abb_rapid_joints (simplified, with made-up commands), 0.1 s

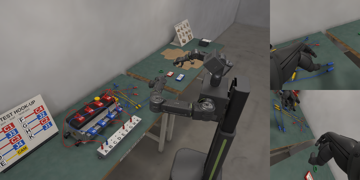R joints 102 115 -83 131 87 -55 -1, 382 -430 237, 30 -12 -95, 92 29 26, 14, tips 14 21 91, 14 58 91, 5 36 62, -8 34 55, -18 33 50. L joints 89 11 -91 97 51 -57 97, 511 -161 152, -6 -48 -88, -98 18 -4, 14, tips 12 -21 105, 13 -58 106, 6 -37 62, -8 -34 55, -18 -33 50. Torso joints 651. Base. Camera 133 1248 1137, 30 -76 -58, -93 -37 1
T_ROB_R: MoveAbsJ [102.2,115.1,-82.6,131.2,87.3,-55.2,-1.0], v10, fine, tool0;
T_ROB_R: g_MoveTo 13.9;
T_ROB_R: Set_thumb [14.1,20.7,90.9];
T_ROB_R: Set_index [14.4,58.2,91.4];
T_ROB_R: Set_middle [4.7,36.1,61.7];
T_ROB_R: Set_ring [-8.0,33.9,55.5];
T_ROB_R: Set_little [-17.7,32.6,50.3];
T_ROB_L: MoveAbsJ [88.5,11.4,-90.7,97.4,50.9,-57.4,96.6], v10, fine, tool0;
T_ROB_L: g_MoveTo 14.3;
T_ROB_L: Set_thumb [12.1,-20.7,104.6];
T_ROB_L: Set_index [12.6,-58.3,105.5];
T_ROB_L: Set_middle [5.7,-36.8,62.0];
T_ROB_L: Set_ring [-8.5,-33.6,55.2];
T_ROB_L: Set_little [-18.2,-32.9,50.2];
Set_torso [650.7];
Set_base [0.0,0.0,0.0];

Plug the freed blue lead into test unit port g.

T_ROB_R: MoveAbsJ [102.0,115.4,-83.2,131.4,86.9,-54.6,-1.0], v30, fine, tool0;
T_ROB_R: g_MoveTo 14.0;
T_ROB_R: Set_thumb [14.1,20.6,90.9];
T_ROB_R: Set_index [14.1,57.9,90.9];
T_ROB_R: Set_middle [4.7,36.1,61.8];
T_ROB_R: Set_ring [-8.0,34.4,55.5];
T_ROB_R: Set_little [-17.5,32.6,50.6];
T_ROB_L: MoveAbsJ [80.5,7.9,-94.0,90.8,43.7,-51.3,98.8], v400, fine, tool0;
T_ROB_L: Set_thumb [12.3,-21.4,104.3];
T_ROB_L: Set_index [12.6,-58.1,105.5];
T_ROB_L: Set_middle [5.6,-36.8,62.2];
T_ROB_L: Set_ring [-8.6,-33.6,55.5];
T_ROB_L: Set_little [-17.2,-32.9,49.9];
Set_torso [654.0];
Set_base [-0.1,-0.1,0.0];
